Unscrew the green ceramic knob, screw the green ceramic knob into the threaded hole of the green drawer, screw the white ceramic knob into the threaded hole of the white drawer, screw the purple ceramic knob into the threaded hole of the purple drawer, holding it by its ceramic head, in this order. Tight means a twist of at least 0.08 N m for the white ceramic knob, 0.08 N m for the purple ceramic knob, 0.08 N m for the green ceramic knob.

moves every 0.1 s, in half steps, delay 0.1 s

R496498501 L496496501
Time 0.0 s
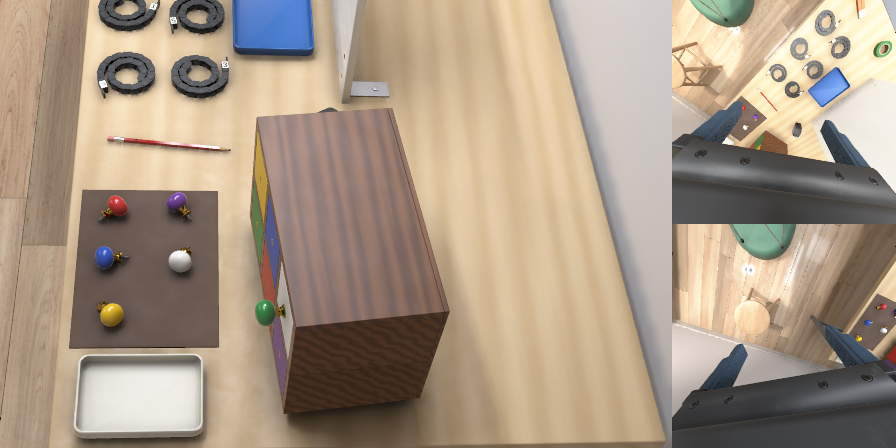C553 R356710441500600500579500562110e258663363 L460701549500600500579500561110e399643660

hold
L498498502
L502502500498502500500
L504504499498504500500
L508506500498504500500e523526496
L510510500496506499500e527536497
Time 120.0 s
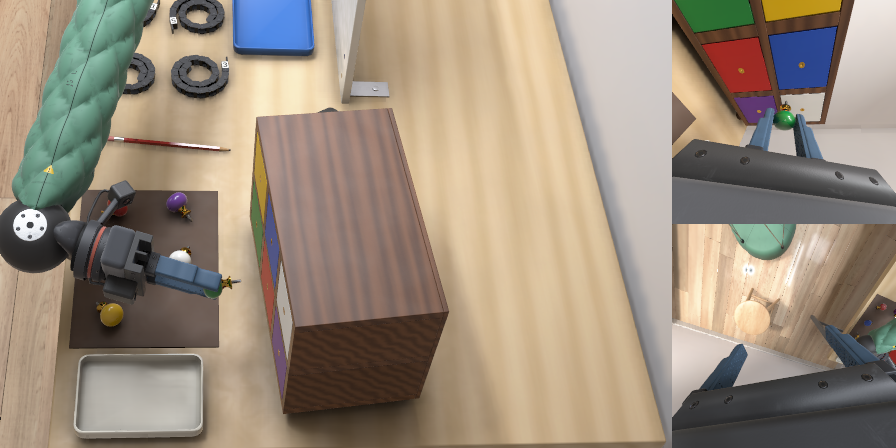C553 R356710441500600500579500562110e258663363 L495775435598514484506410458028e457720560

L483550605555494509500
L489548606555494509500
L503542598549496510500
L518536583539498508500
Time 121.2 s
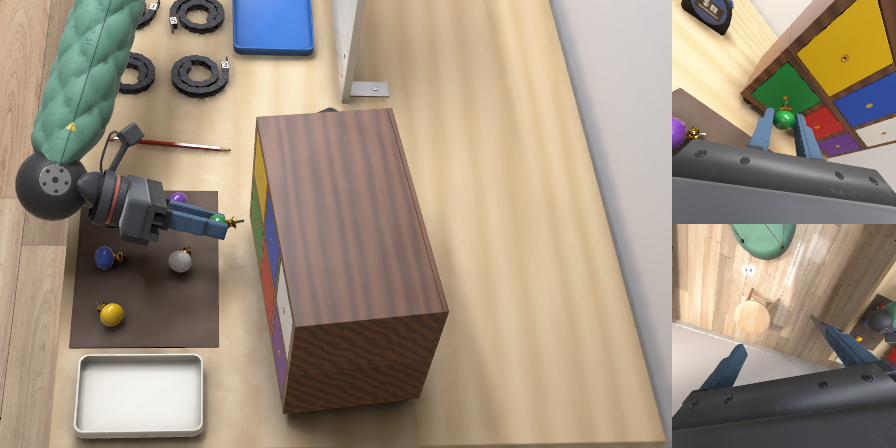C553 R356710441500600500579500562110e258663363 L496789464596527498515443419028e456716577

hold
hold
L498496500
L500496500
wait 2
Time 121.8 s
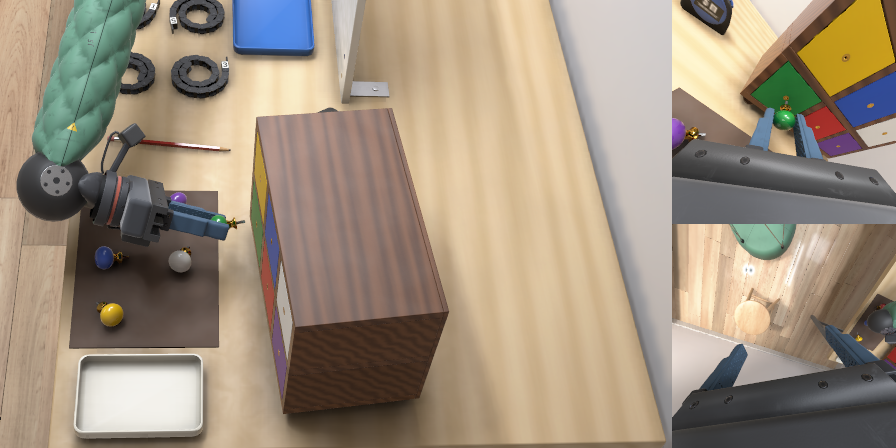C553 R356710441500600500579500562110e258663363 L496790463596527498515443419028e456716577

hold
L504496501498506510500
L512498500496510518500
L512496502497508514500
L510494502
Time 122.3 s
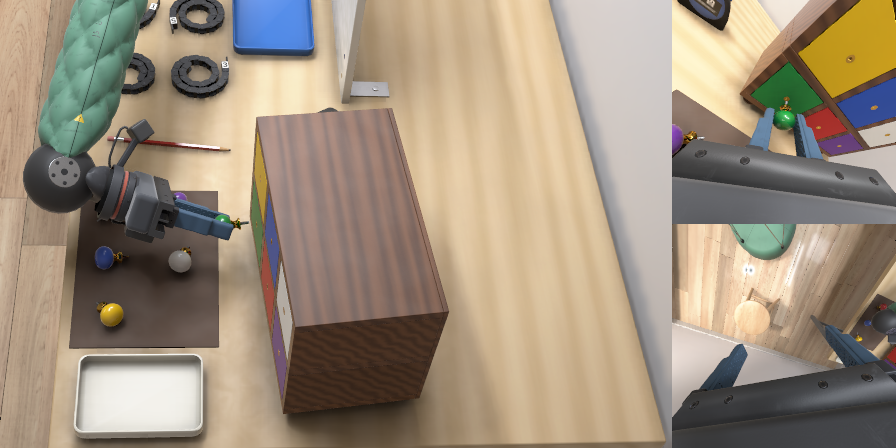C553 R356710441500600500579500562110e258663363 L498790464594535494516443420028e456715581

L506496501504502501500
L504496501510500502500
L502496500520500504500
L502494500532500504500
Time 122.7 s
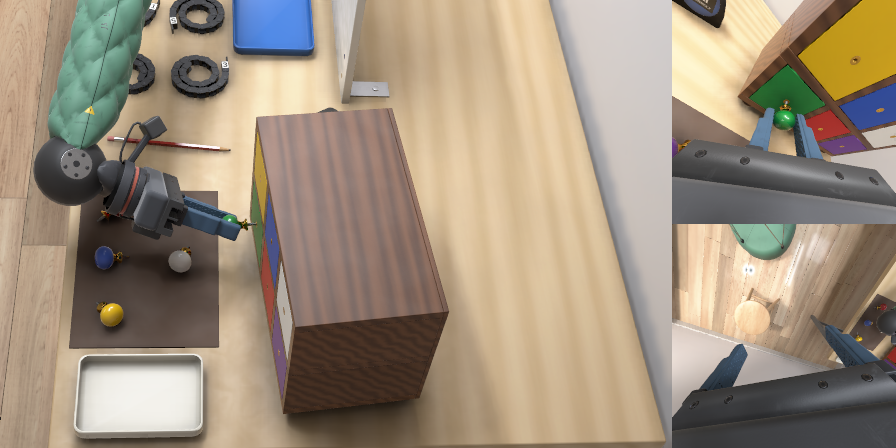C553 R356710441500600500579500562110e258663363 L500790464593537495516447417028e456714581

L502496502544500507500
L502496502551500508500e506484448
L500496502555500509500
L500494500557502509500
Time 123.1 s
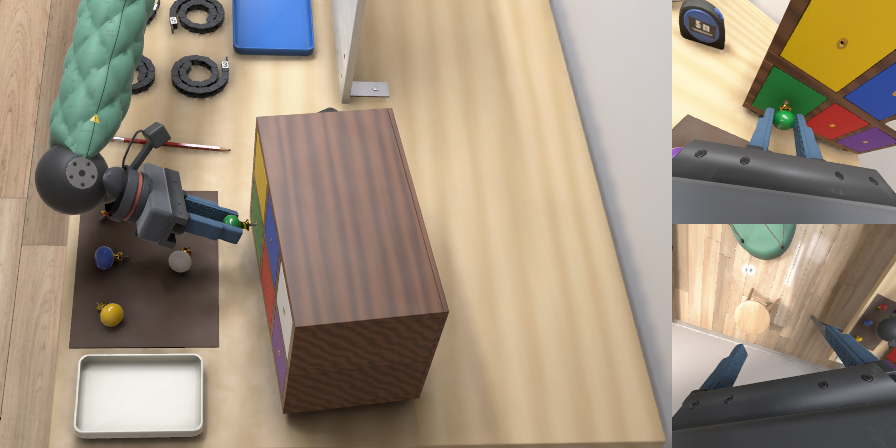C553 R356710441500600500579500562110e258663363 L500790464590543508519478404028e457711572

L500494500555502509500
L502494502555502509500
L502494502555502509500
L502494502558502507500e498490426
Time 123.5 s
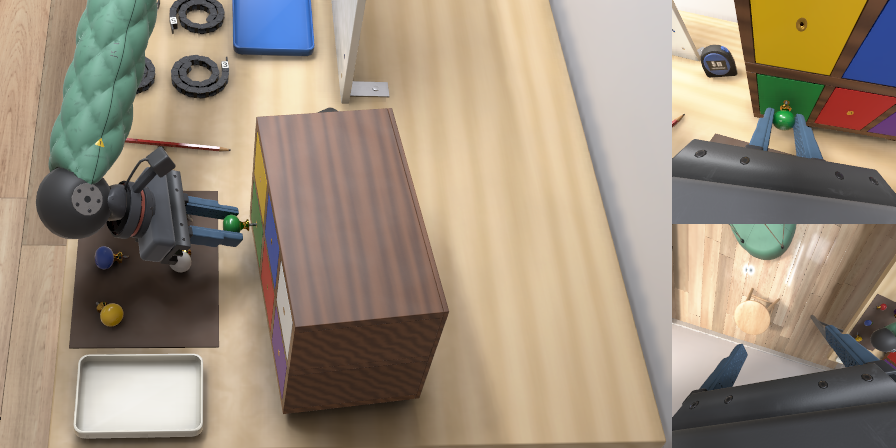C553 R356710441500600500579500562110e258663363 L500790465587543526519520404028e458708562

L500494500555502509500
L500494500553502509500
L498494500534502505500
L496494499
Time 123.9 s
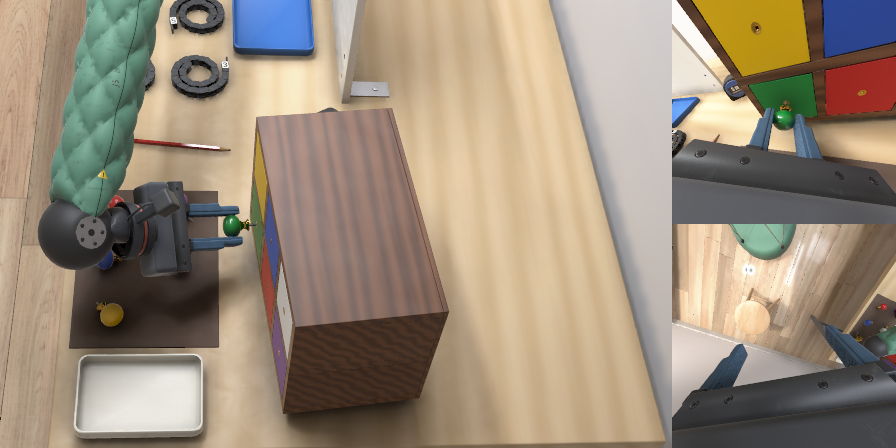C553 R356710441500600500579500562110e258663363 L500790465584535541517556419028e457706552

L494496499
L492496498
hold
hold
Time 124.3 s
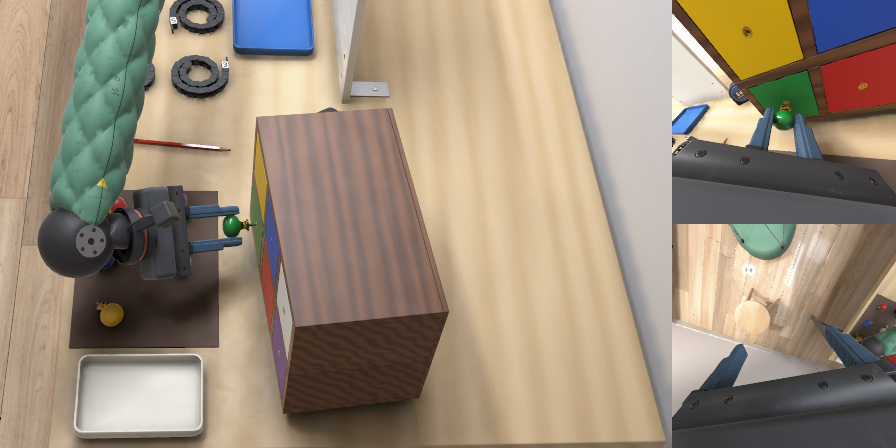C553 R356710441500600500579500562110e258663363 L500790465584534542516557420028e457706551

hold
hold
L500496498497530495500
L503496496500556492500
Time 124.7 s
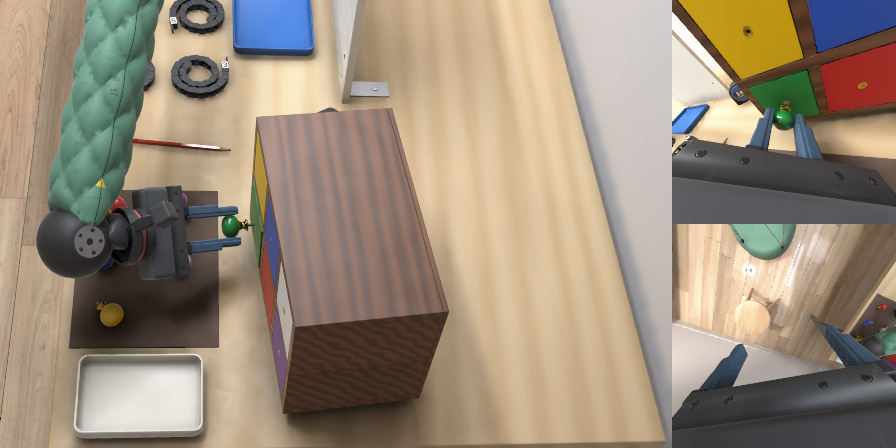C553 R356710441500600500579500562110e258663363 L500790465588533535511557418029e458705554

L500496500532556504500e503470527
R498496502 L498496500573540515500
L498496498592534518500
R496498497 L496498497594532519500e495454452
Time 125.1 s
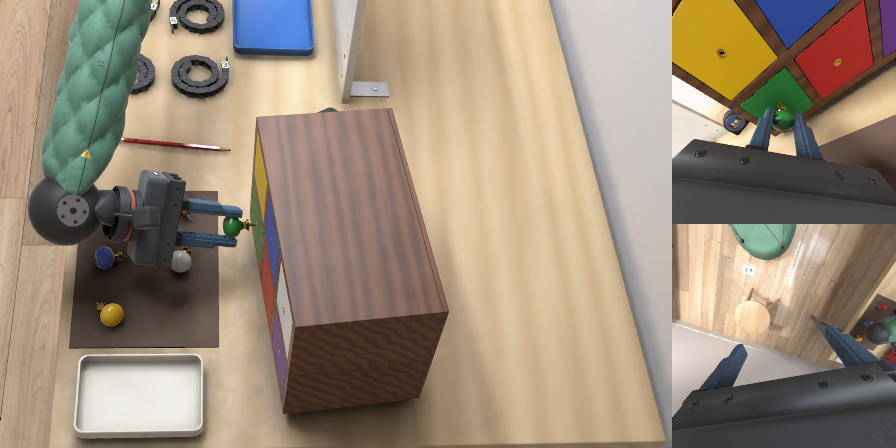C553 R356710441500600500579500562110e258663363 L500790464593531518482584449028e458697556

R498498502 L498498502596532519500
R496498501 L498496500594532519500
L498496500595532517500
R496496501 L498496502581528514510
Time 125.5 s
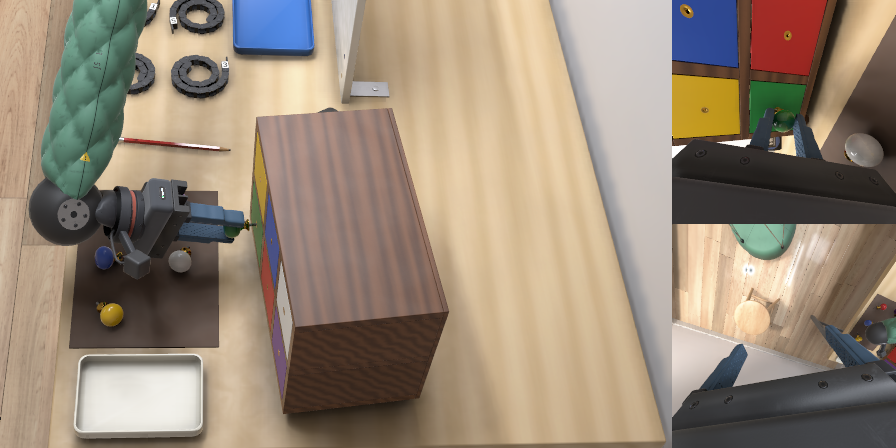C553 R356710441500600500579500562110e258663363 L500790464593531518465592519028e456686548

R498496502 L498496502512506500508
L498496502435480487500e507542518
L498496502396466481500
L498496502388462480500
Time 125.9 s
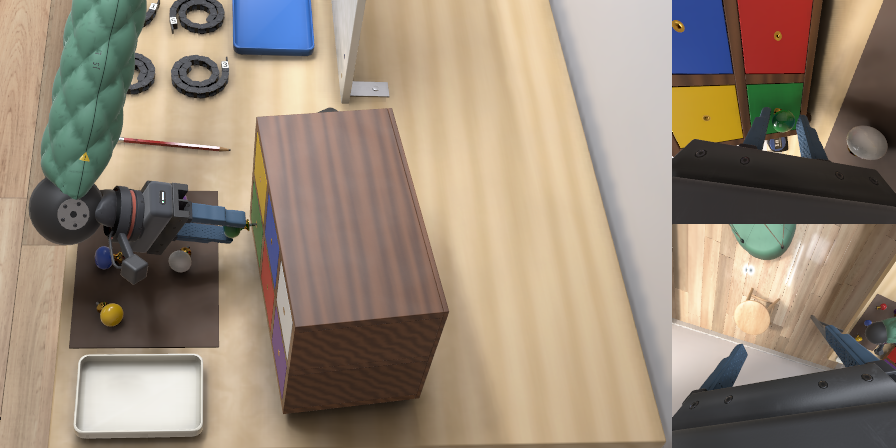C553 R356710441500600500579500562110e258663363 L500790464593532517470595491036e457690552

R496498501e504508499 L498496502390462478500e505564527
Re506504501 L498494502388462478500
L498494500390464478500
L498496502390464478500
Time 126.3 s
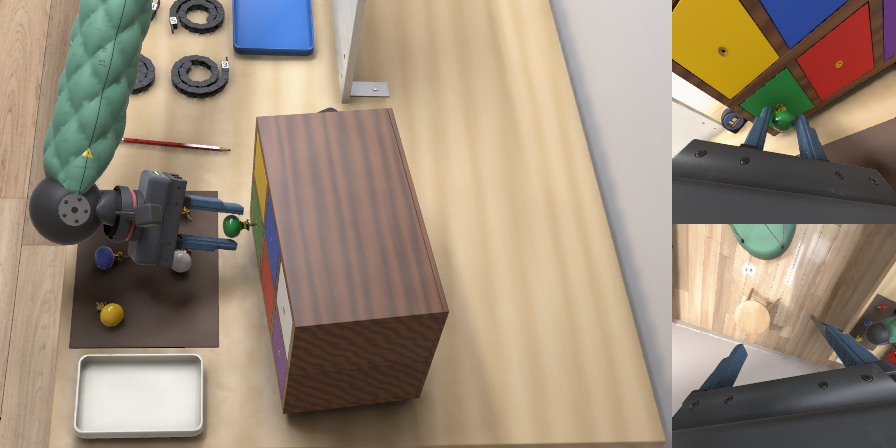C553 R356710441500600500579500562110e258663363 L500790464593532518492566425036e458699558

L498498502390464478500e498556520
L496498501388464478500
L496496499388464478500e496552511
L496496499390464480500
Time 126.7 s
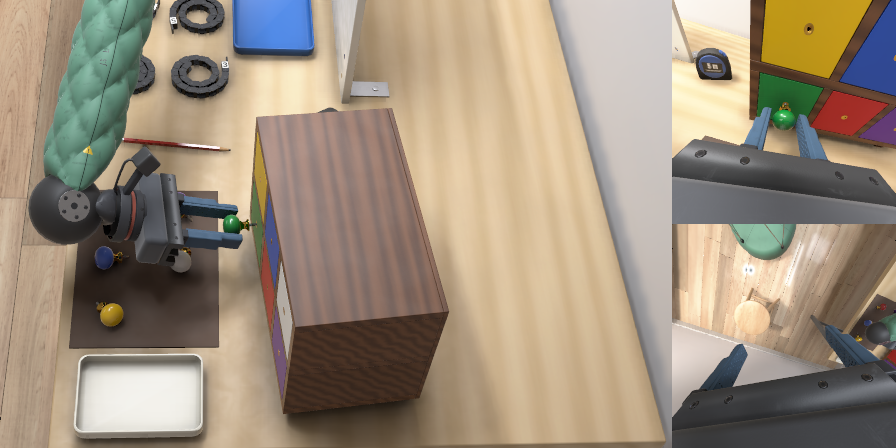C553 R356710441500600500579500562110e258663363 L500790464593531517524480405036e457713567

L498496500388464480500
L498496502388462478500e493550507
L496496501386462477500
L496496499390464478500
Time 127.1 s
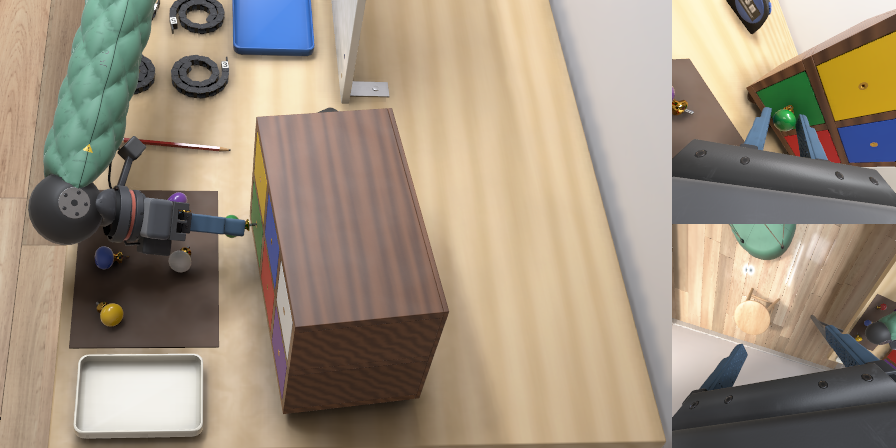C553 R356710441500600500579500562110e258663363 L500790464594531517535415461036e456723571

L496498499390464480500e491548504
L498496500390464480500
L498496500416472483500
L498496502445482489490
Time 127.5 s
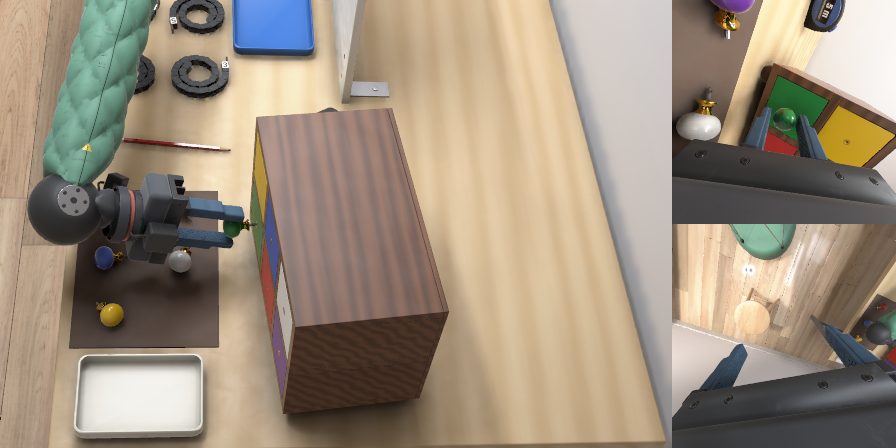C553 R356710441500600500579500562110e258663363 L500790464593531517523410537036e454732575

L496494501490498498500e500502490
L496496501532510504500
L498496500571524512500
L498498500596532517500
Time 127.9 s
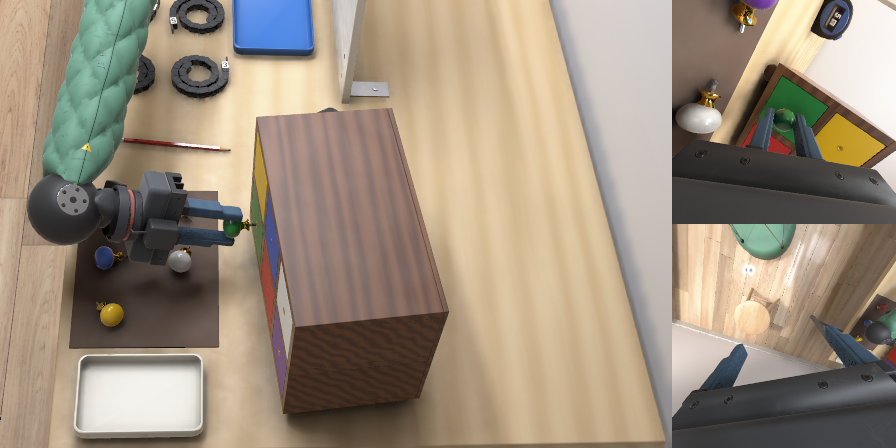C553 R356710441500600500579500562110e258663363 L500790464594531517527406521028e454730574

L498498500612538520500e510460469
L498498500614538521497
L498498500612536522500
L498498500614538521500e507460465
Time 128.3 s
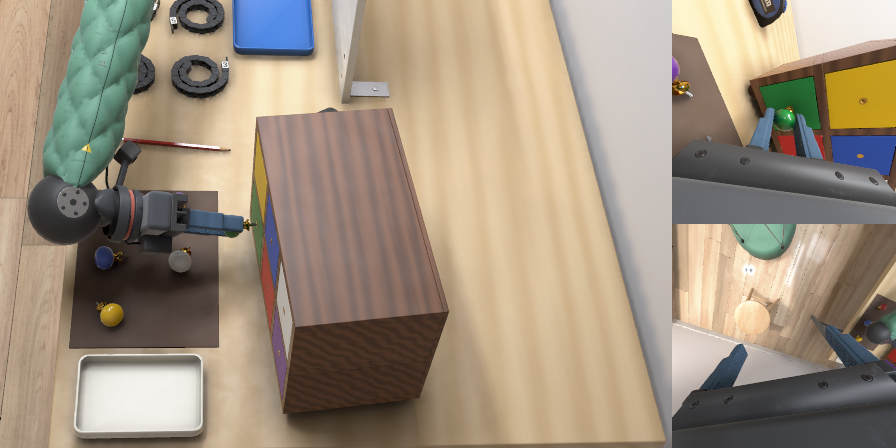C553 R356710441500600500579500562110e258663363 L500790464593531517535428440028e456721570

L498496500612538520500
L496496499612538520500e506454460
L498496500610538520500
L498494500612538520500
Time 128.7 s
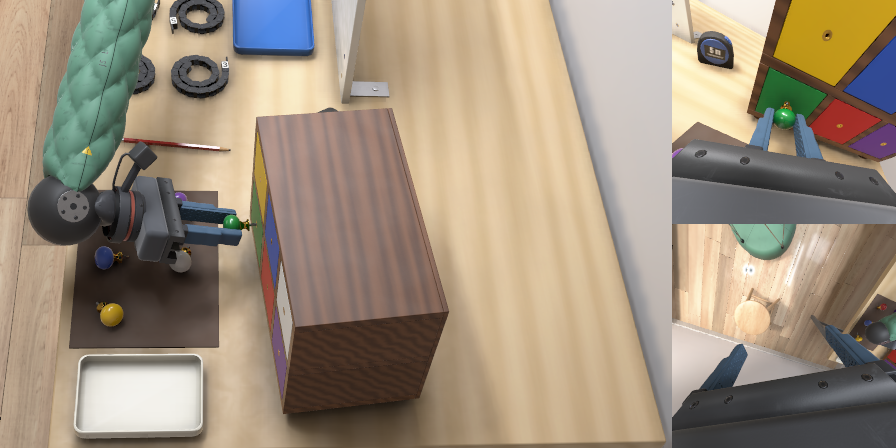C553 R356710441500600500579500562110e258663363 L500790464593531517517503402029e458710565

L498494498610538520500e502452458
L498494498610538520500
L500494498612538520500
L498496498614538521500e496446446
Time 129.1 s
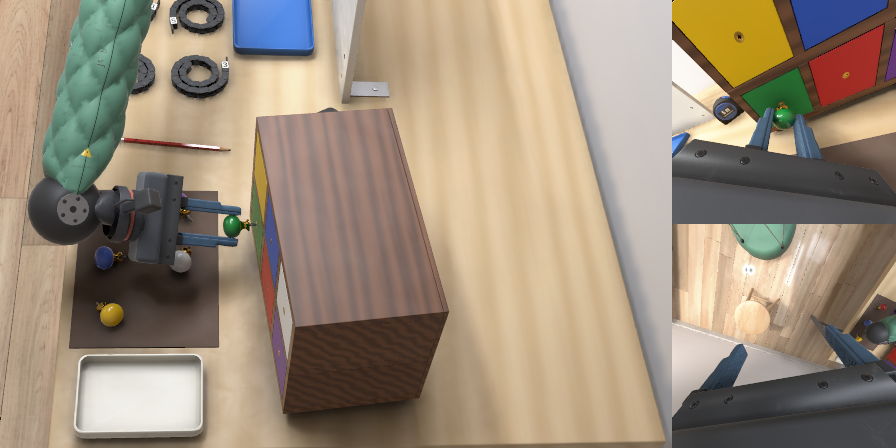C553 R356710441500600500579500562110e258663363 L500790465594531518488575435029e458700558

L498496498612538522500
L498496498610538522500
L498496498612538520500e489444434
L498496500604536519500
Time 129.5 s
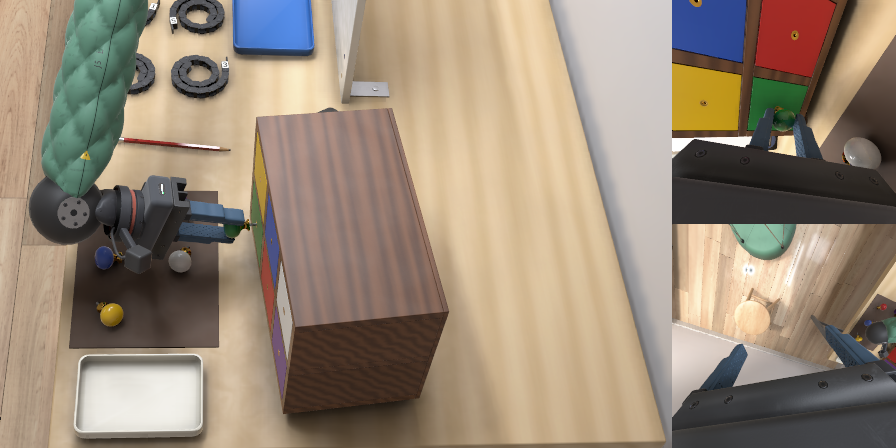C553 R356710441500600500579500562110e258663363 L500790464594531517466593517028e456687548

L498496498565522511500
hold
L498496500
hold
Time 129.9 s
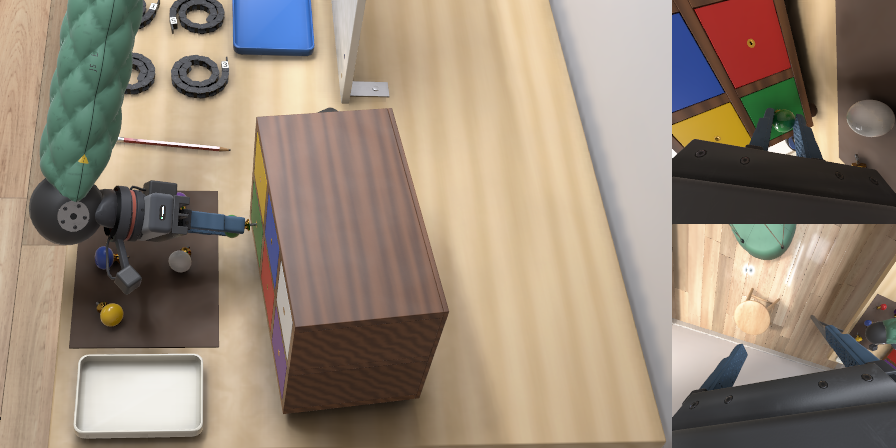C553 R356710441500600500579500562110e258663363 L500790464593531517465582546028e455682544

L498496500492498498510
L498496500453484491508
L498496500411470484500
L498498502392464480500
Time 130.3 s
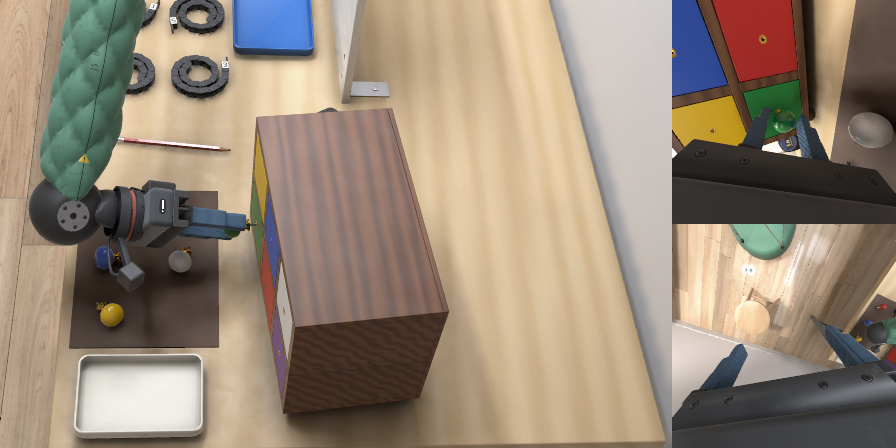C553 R356710441500600500579500562110e258663363 L500790464593531518466593512036e457688549

L498496502390464478500e507562534
L498496502386464477500
L496494499388464478500
Re508510500 L498496502388462480500e502562523
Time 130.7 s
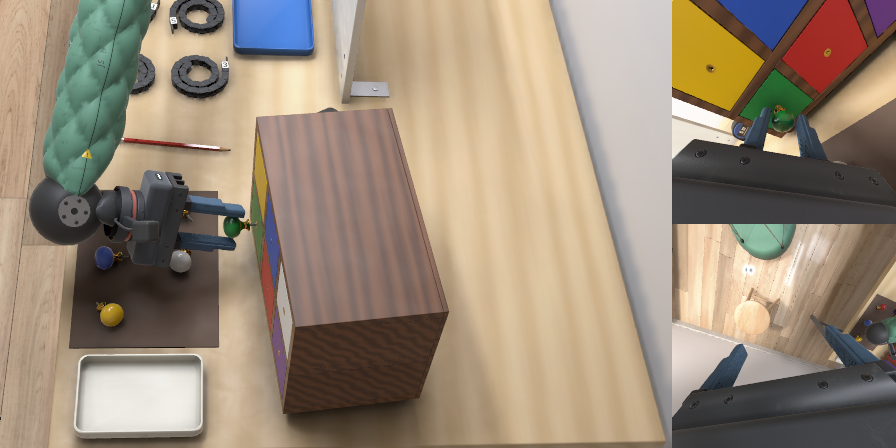C553 R356710441500600500579500562110e258663363 L500790464593531517488574433036e458700559

L498496500386462479500
L498496500388464478500
L498498502390464478500e497552516
L498496502388464478500
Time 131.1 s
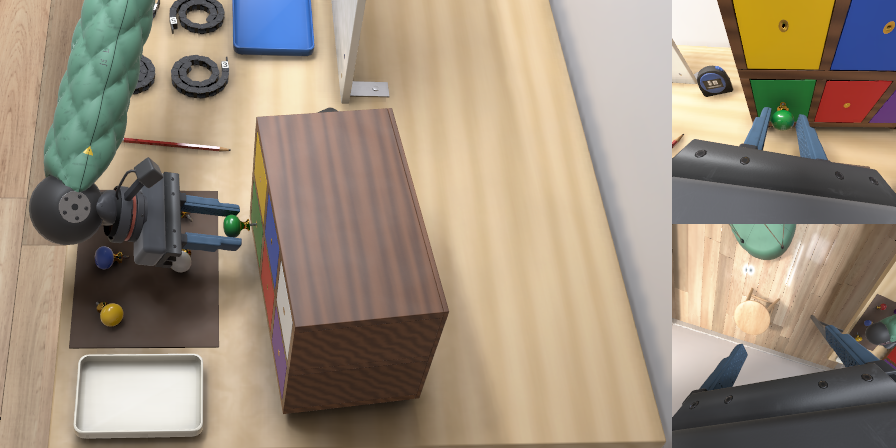C553 R356710441500600500579500562110e258663363 L500790464593531517518500402036e458711566

L496496499388462478500
L496498501390464480500e494550511
L498496502390464480500
L498496502388462478500
